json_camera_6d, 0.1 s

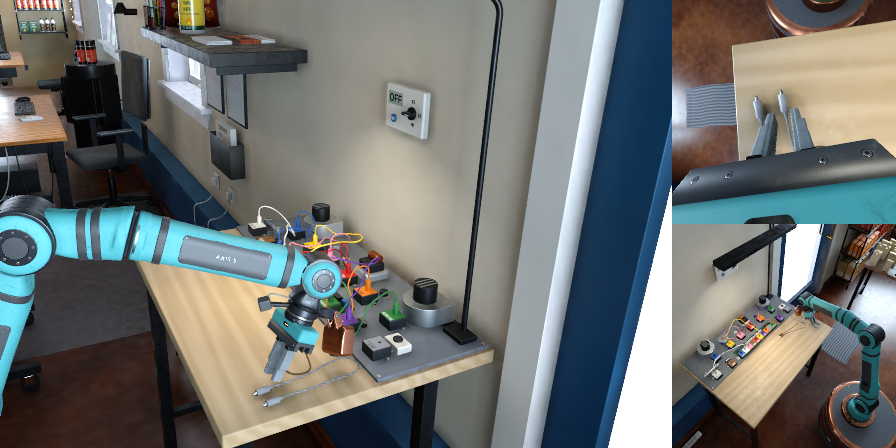R -128 306 1248, -41 91 8, -56 -32 76, 21. Camera 802, 2 -93 -38
{"arm": {"position": [-0.128, 0.306, 1.248], "rotation": [-0.715, -0.271, -0.644, -0.563, -0.323, 0.761], "gripper": 0.021}}

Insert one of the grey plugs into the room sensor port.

{"arm": {"position": [-0.135, 0.311, 1.246], "rotation": [-0.715, -0.271, -0.644, -0.563, -0.322, 0.761], "gripper": 0.021}}
